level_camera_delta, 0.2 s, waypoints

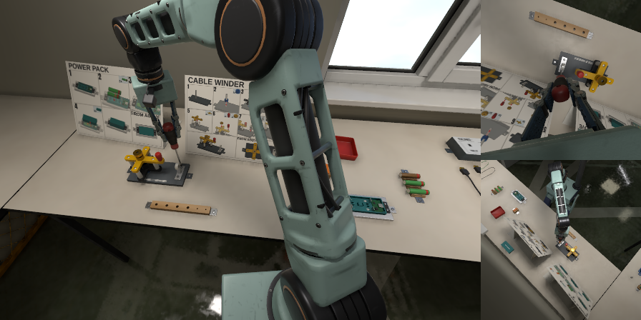R -222 433 484, 0 100 -1, -91 -1 -43, 30. Base. Camera 1428, 0 76 65, 100 0 0

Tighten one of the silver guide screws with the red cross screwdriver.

R499500500500390501471 B500500500
